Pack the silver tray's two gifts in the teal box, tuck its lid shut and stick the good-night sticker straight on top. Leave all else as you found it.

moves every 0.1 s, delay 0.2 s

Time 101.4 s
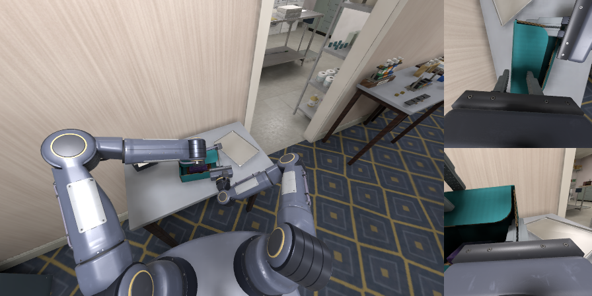C550 R495670382480491597598500520002e572637342 L472655371488583554518555419038e413576311 E488550

hold
hold
R500500499499500500516
hold
hold
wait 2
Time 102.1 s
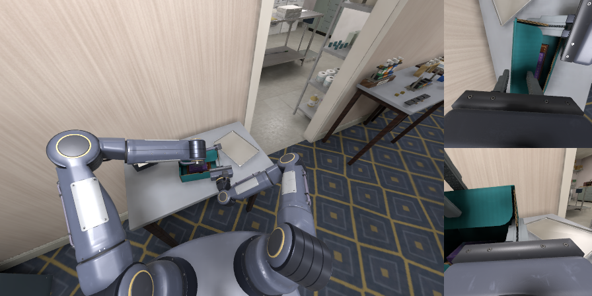C550 R495670382479491597598500521002e572637342 L472658373488583554518555419038e414577312 E488550

hold
R501499497
R503500486500501501500
R505502473
R508502463498500500500
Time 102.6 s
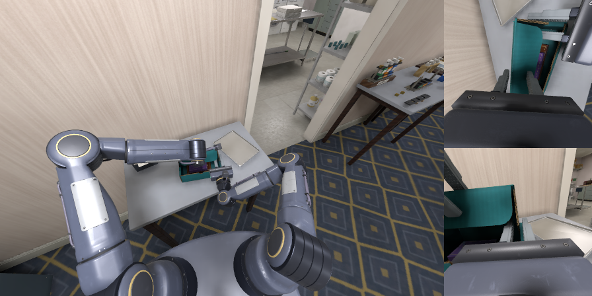C550 R495670381480491598598500520018e573637342 L472658373488583554518555419038e414577312 E488550

R512501463496499499500e512511491 L499501499501500500500
R518498477491497498500e530499488 L500504497505500501500
R523493492487495496500e541476489 L500509495510500502500
R524491501485493495500 L501513492515499503500
R521492503485492495500 L501515490517499504500
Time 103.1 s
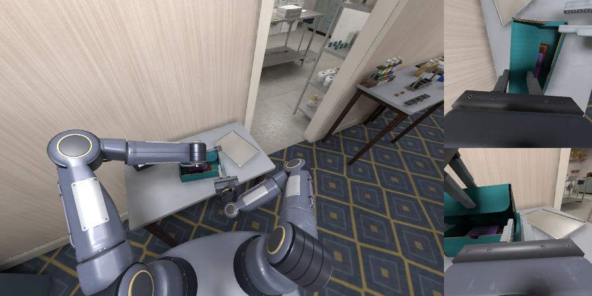C550 R502671366477502597597501523018e579641338 L472659372488580558517560421038e414577312 E488550

R517493504487490495500 L501517490518500504500e512522515
R513493504488487495500 L501518491519500503500e513529517
R508494505490486494500 L500518492518500503500
R505495506492485494500 L500516494515500503500
R501496506494483495500 L500512494508500501500
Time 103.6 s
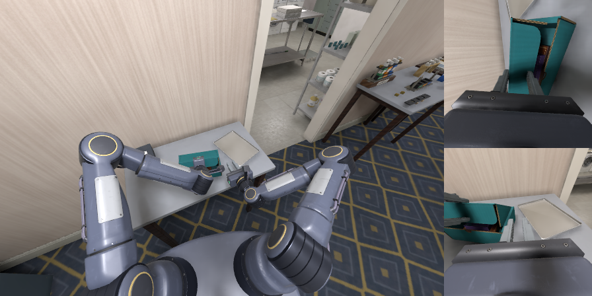C550 R512667369461529587591499541018e599613332 L473667367482556581512583445039e420586319 E488550

R499497506495483495500 L501507493500500499500
R497498505496483495500 L501503492491500498500
R495498505496482496500 L500501492485500497500
R495498505496482496500 L500501493482500496500
R496498505497482496500 L500502495481500496500
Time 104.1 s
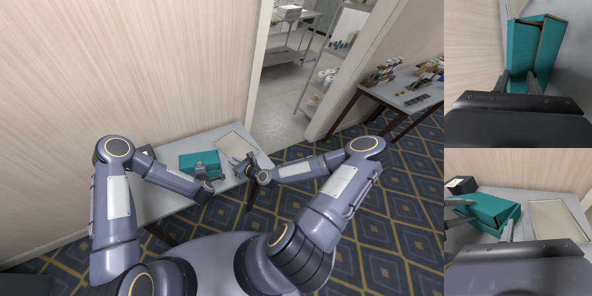C550 R512665372440542568574496567018e605590322 L474671364482555582511583446039e424592322 E488550

R496499505497482496500 L501506495484500496500
R496499505497483495500 L501510494488500497500
R497499505497483495500 L501513494492500498500e495508501
R497499504497483496500 L500514496495500499500
R498499504496483496500e502533504 L500513497
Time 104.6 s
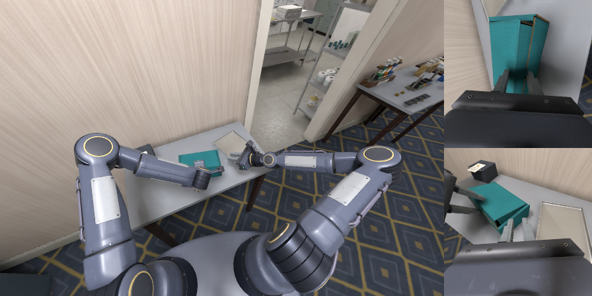C550 R510665376425551543547496588018e612595316 L474674362487577563516564425038e418586318 E488550

R497498504496483496500e495527510 L500511497
R497498504497483496500e492521513 L500510497
R497498503497483496500 L500508499
R498498503498486496500 L500506499
R498499501498490497500
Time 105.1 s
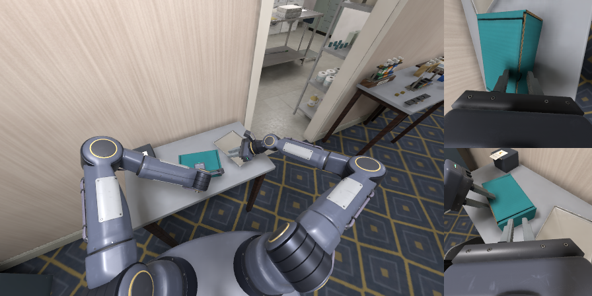C550 R509665379420559514516499599018e612611318 L474681361487578561517562423039e417591319 E488550

R499498500499494499500
hold
hold
hold
hold
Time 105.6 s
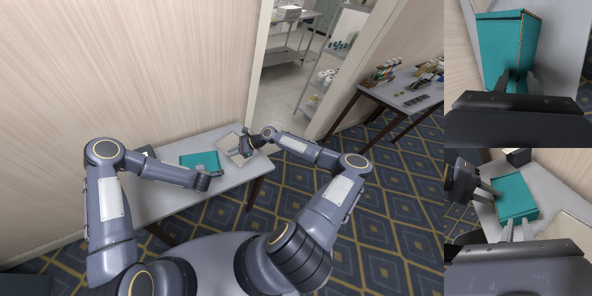C550 R509665380421561502503501600018e608613323 L474683361487579560517562423038e418592320 E488550

hold
R499499498
R498499498
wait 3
L499489493500500500492
L495478489
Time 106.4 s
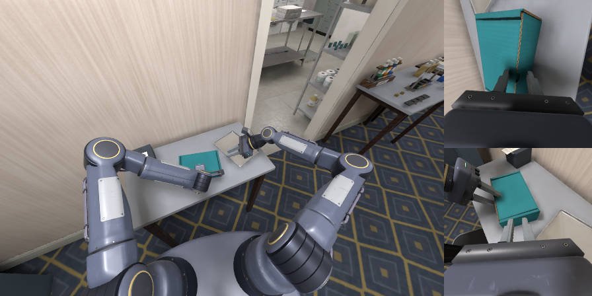C550 R508665380421561502503501600018e608613323 L474683361487579561517562423038e418592320 E488550

R500499499 L480474494501499500500
L463477500502498501500
L452480504503497501500e466481473
L449483506504497501500e465484470
L448487506504497502500e469486470
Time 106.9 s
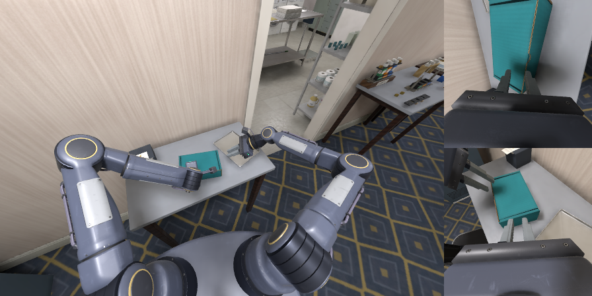C550 R509665380421561502503501600018e608613323 L463672359485577562517563425030e411583313 E488550

L446490507505496502500e473489471
L447495507506495502500e476496476
L446500507508493503500e477504480
L447505507510492504500e479512486
L447509507510491504500e480518489
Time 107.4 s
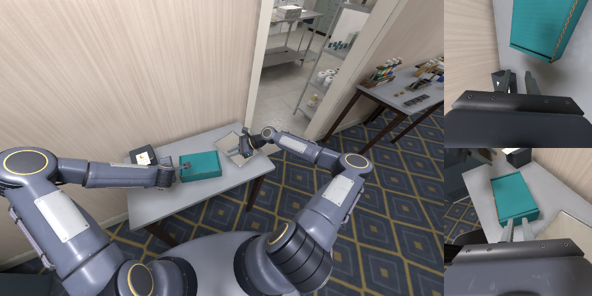C550 R509665380421561502503501600018e608613324 L435667363478571567521571433030e394576297 E488550

L448512507511491504500
L448513506511491504500
L458510504510493504500
L470507503507494503500
L484504501
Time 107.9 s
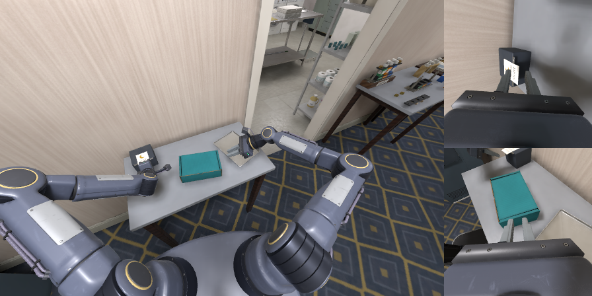C550 R509665380421561502503501600018e608613323 L406673367461555574525584451030e384586290 E488550

L496500499501499501500
L500499499
hold
L500500500
L497502506
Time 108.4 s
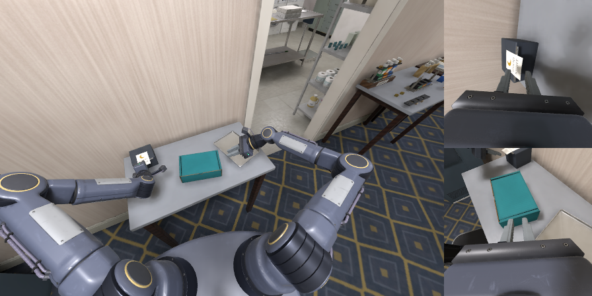C550 R509665380421561502503501600018e608613323 L400674368457550575524587456030e381590289 E488550

L494505512
L493507513500500499500
L494507512
L496504507
hold
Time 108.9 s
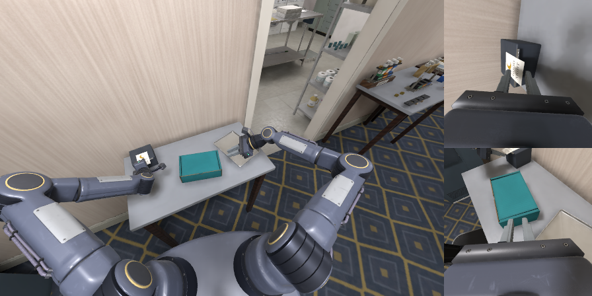C550 R509665380421561502503501600018e608613323 L398677373457550575525586456030e382592291 E488550

L500499499501500500500
hold
hold
L500499499500500500470
hold
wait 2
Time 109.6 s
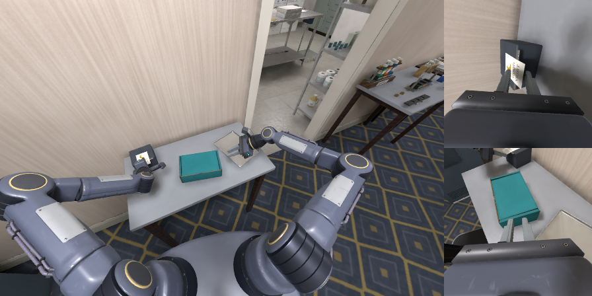C550 R509665380421561502503501600018e608613323 L397678374457550575525587457030e382593291 E488550

hold
hold
L501498498
L502490496
L505480494
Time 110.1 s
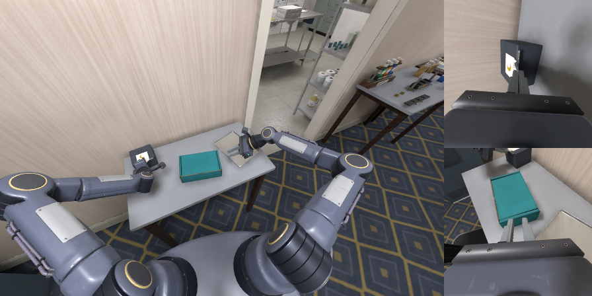C550 R509665380421561502503501600018e608613323 L397678374457550575525587457000e382593291 E488550

L512472494501501500500
L520468497501502501500e506480497
L527469500501503501500
L533471502502504501500
L541477503503505501500
